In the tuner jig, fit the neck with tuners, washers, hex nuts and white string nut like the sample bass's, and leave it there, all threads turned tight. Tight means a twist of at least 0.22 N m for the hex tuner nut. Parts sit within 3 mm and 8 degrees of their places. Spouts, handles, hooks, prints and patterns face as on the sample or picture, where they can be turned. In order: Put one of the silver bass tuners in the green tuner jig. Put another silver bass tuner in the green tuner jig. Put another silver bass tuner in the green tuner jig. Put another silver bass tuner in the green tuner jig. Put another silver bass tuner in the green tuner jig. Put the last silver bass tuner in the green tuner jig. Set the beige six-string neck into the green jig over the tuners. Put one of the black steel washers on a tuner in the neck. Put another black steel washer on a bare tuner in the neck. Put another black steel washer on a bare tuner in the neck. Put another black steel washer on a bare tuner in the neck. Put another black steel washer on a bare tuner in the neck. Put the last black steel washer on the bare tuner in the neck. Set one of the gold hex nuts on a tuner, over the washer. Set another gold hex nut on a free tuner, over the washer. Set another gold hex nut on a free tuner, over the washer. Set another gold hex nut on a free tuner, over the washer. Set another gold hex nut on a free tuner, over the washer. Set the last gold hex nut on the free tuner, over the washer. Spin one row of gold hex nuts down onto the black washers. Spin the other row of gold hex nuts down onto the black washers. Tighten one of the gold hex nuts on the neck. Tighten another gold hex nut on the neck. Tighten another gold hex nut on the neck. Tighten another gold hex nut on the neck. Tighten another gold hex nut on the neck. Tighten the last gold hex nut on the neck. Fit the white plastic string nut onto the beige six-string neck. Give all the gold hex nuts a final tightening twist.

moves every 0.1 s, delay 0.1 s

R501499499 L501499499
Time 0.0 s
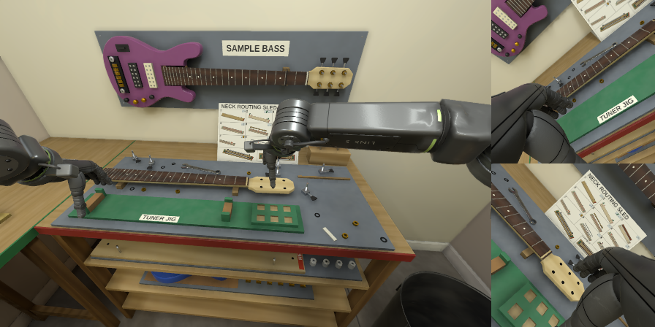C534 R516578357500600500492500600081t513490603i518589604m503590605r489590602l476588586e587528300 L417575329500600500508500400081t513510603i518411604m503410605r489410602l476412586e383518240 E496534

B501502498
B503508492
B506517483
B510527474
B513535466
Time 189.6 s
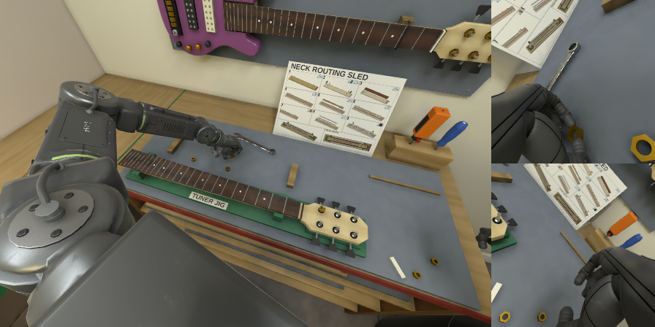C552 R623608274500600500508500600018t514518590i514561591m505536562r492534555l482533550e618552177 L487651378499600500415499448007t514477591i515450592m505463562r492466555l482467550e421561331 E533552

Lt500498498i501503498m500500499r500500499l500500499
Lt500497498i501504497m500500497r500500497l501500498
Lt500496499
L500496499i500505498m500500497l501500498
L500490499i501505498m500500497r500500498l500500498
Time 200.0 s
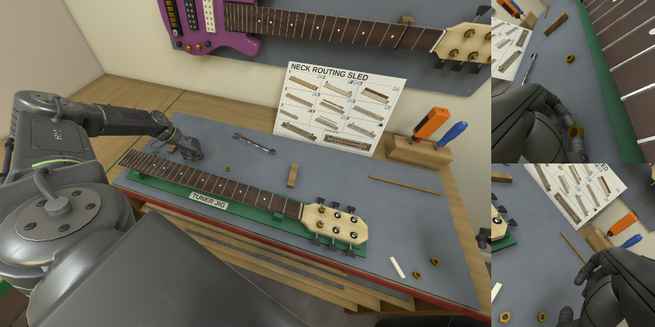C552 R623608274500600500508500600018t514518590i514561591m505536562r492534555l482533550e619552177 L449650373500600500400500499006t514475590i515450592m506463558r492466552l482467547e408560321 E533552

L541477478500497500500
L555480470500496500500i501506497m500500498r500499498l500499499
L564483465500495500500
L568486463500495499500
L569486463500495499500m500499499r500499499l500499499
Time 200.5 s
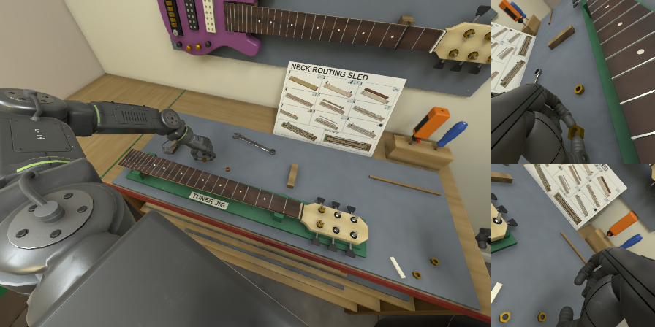C552 R623608274500600500508500600018t514518590i514561591m505536562r492534555l482533550e619552178 L465643365499600500400499495006t514475591i515450592m506463555r492466549l482466545e405557318 E533552

L570487462500495499500e519497518
L569487462499495499500e526494523
L570487462500495499500
L569486462500495499500
L569487462500495499500
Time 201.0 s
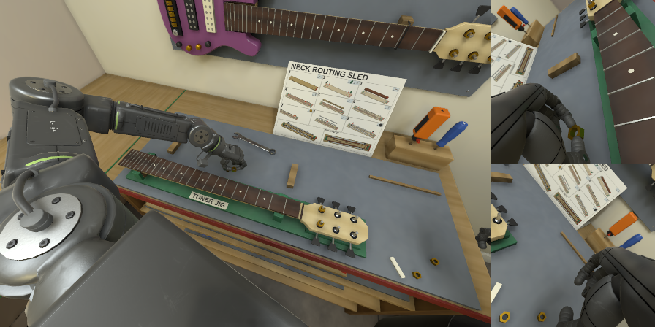C552 R623608274500600500508500600018t514518590i514561591m505536562r492534555l482533550e619552178 L494638350499600500401499488006t514475591i515450592m506462554r492465549l482465544e412555325 E533552

L569487462500494499500
L569487462500494499500
L570487463500494499500
L570487463500494498500e563514520
L569487463500494498500
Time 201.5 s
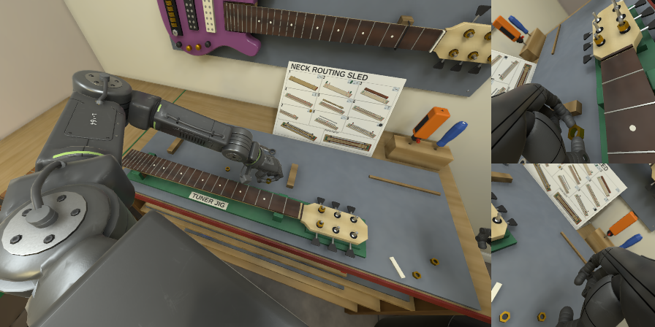C552 R623608274500600500508500600018t514518590i514561591m505536562r492534555l482533550e618552177 L522633335499600500402499481006t514475591i515450592m506462554r492465549l482465544e431559336 E533552

L569487462500494499500
L568487462500495499500
L568487462500495499500
L566489464500495499500e575508494
L562492466500495499500e572506489
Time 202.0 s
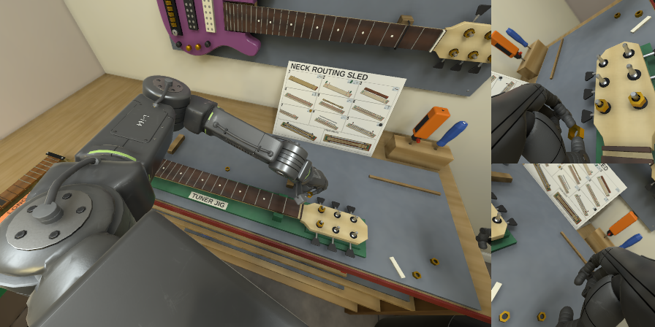C552 R623608274500600500508500600018t514518590i514561591m505536562r492534555l482533550e618552177 L551628320499600500403499474006t514475591i515450592m506462554r492465549l482465544e460564340 E533552

L549498472
L529505483
L512507492
L501506499
hold
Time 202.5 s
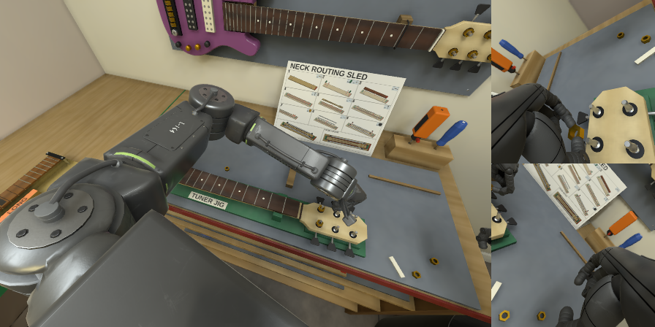C552 R623608274500600500508500600018t514518590i514561591m505536562r492534555l482533550e617552178 L569627310500600500405500470006t514475591i515450592m506462554r492465549l482465544e480566337 E533552

hold
hold
hold
hold
Lt500498499i501507496
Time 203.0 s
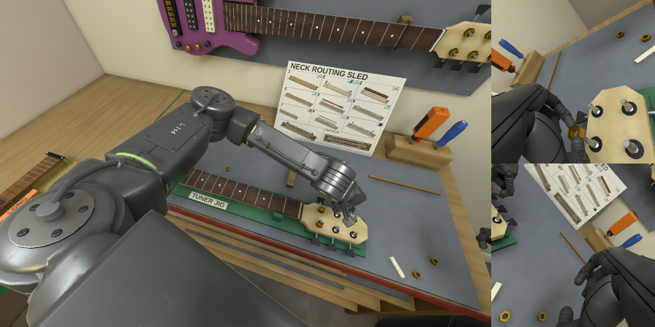C552 R623608274500600500508500600018t514518590i514561591m505536562r492534555l482533550e618552177 L569628311500600500405500470006t514475591i515450592m506462554r492465549l482465544e480567337 E533552

L497499500
L497499500
L497499500
hold
hold
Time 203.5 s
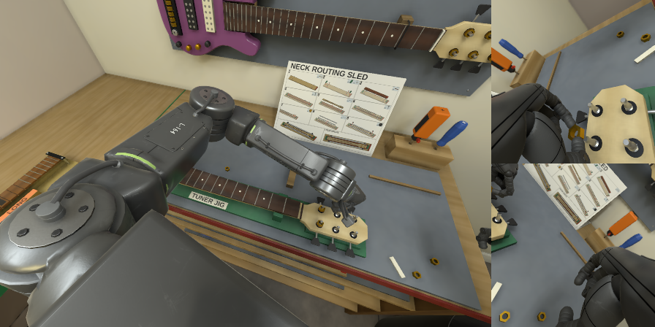C552 R623608274500600500508500600018t514518590i514561591m505536562r492534555l482533550e618552177 L569628311500600500405500470006t514475591i515451592m506462554r492465549l482465544e480567337 E533552

hold
L499506501500500499500
L499512502499500497500
L499515501
L499513500
L498511500
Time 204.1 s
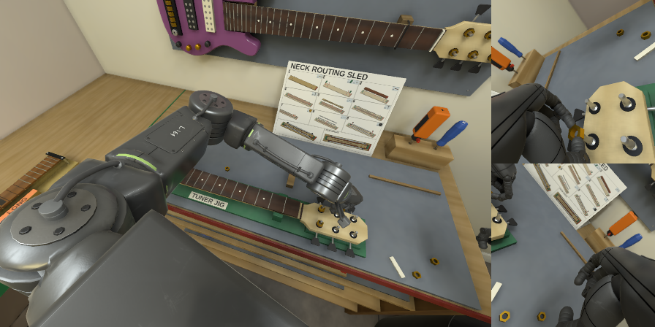C552 R623608274500600500508500600018t514518590i514561591m505536562r492534555l482533550e618552177 L569632311502600499405502470006t514475591i515451592m506462554r492465549l482465544e479569336 E533552

L498510500
L499509500
L499509500
L499508499
L498507499
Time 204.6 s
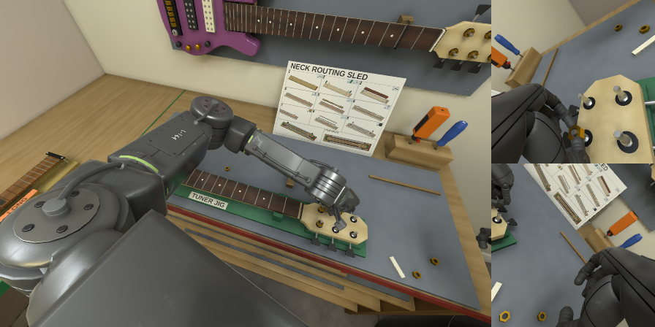C552 R623608274500600500508500600018t514518590i514561591m505536562r492534555l482533550e618552177 L569636311503600499405502470006t514475591i515451592m506462554r492465549l482465544e479572336 E533552

hold
hold
L499500500
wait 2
Li501505497
L499501500t500499499i501502499
Lt500501500i500499500
L498499500t500502500
L498494500t500502500i500498500
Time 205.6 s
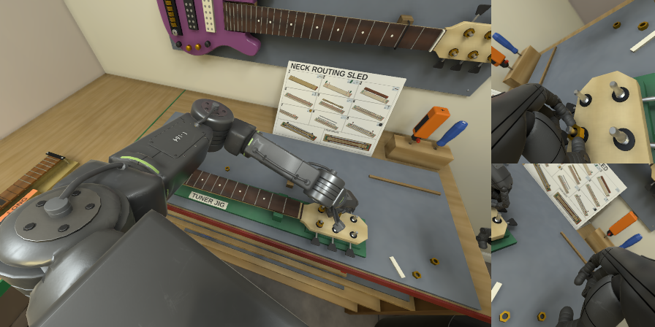C552 R623608274500600500508500600018t514518590i514561591m505536562r492534555l482533550e618552177 L569638311503600499405502470007t515476591i515450592m506462554r492465549l482465544e479574335 E533552

L496487501t499503500i499497500e500489503
L486481507t499505500i499493500m500500501r500500501l500500501
L472479515500501500500t499510501i498488500m500501504r500501504l500500502
L453486526500502501500t498510500i499487499m500500505l501502504
L440496535500503501500t499505499m500500505r500500503
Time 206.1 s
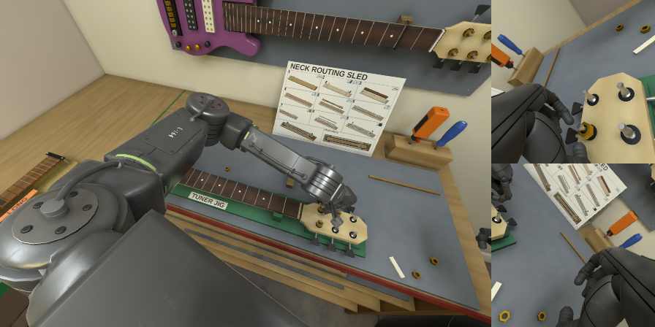C552 R623608274499600500508500600018t514518590i514561591m505536562r492534555l482533550e618552178 L565633313503600499405502470018t514483591i514442592m506463555r492465550l482465545e475570337 E533552

L431504540500503501500t500501499m500500504r500500503l500501503e429485507
L428507541500503500500m500501503r500500502e428484501
L428508541500503501500r500500502e429482496
L428508541500504501500l500500501e433480491
L428508541500504501500
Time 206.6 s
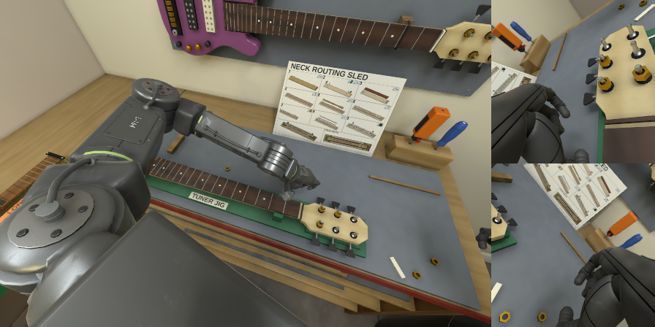C552 R623608274500600500508500600018t514518590i514561591m505536562r492534555l482533550e618552177 L540633328502600499403502474027t513488590i513433591m506464562r492466555l482467549e447564339 E533552

L428508541500504501500
L428508541500503501500
L429508542500503501500
L429508542501503501500e457491477
L430509541501503501500e460501475
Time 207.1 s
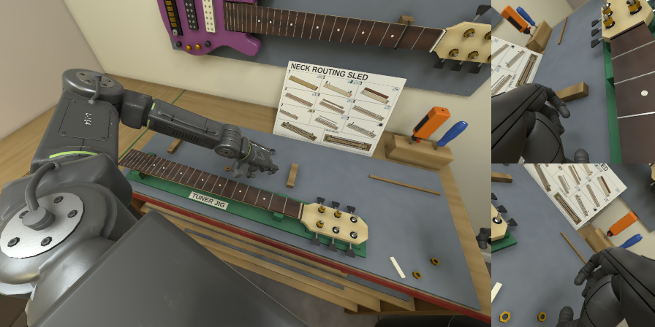C552 R623608274500600500508500600018t514518590i514561591m505536562r492534555l482533550e618552177 L511637345501600499402501479027t513488590i513433591m506464562r492466555l482467550e423556332 E533552

L433510539501503501500
L439512534500503500500
L458513524500503500500
L477513512
L492510504
